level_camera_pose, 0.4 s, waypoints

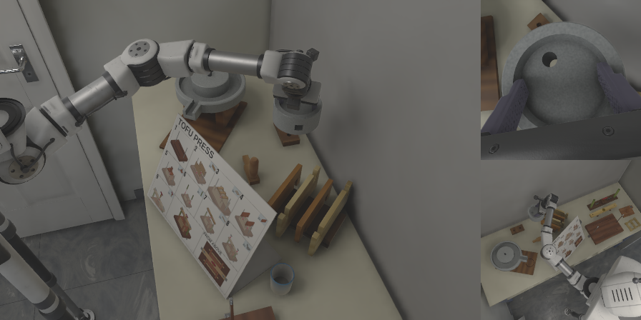R 152 708 825, 16 84 51, 95 0 -30, 78. Base. Camera 1020, 0 75 66, 100 0 0
R538677456516584551595500470078 B500500500

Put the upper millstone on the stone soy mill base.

R523675479509584554599500484092
